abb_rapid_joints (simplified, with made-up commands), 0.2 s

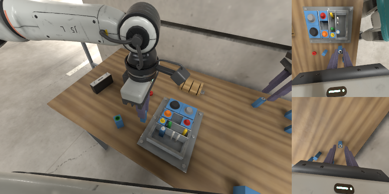R joints 88 60 -86 65 -92 91 -82, 524 -495 91, 0 0 -100, 100 -5 0, 36. L joints 102 21 -92 113 -79 88 -14, 352 36 145, 0 0 -100, -96 27 0, 19. Torso joints 373. Base. Head 5 52. Camera 145 7 486, 62 6 -78, 10 -100 0
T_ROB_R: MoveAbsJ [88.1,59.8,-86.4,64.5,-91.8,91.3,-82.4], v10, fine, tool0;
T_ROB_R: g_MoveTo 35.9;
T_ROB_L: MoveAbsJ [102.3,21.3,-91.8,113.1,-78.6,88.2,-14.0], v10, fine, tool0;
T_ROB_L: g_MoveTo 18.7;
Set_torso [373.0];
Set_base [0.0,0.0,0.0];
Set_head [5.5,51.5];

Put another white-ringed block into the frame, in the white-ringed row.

T_ROB_L: MoveAbsJ [103.1,12.0,-89.8,108.4,-76.9,88.9,-13.1], v300, fine, tool0;
T_ROB_L: g_MoveTo 9.8;
Set_base [0.1,-0.1,0.0];
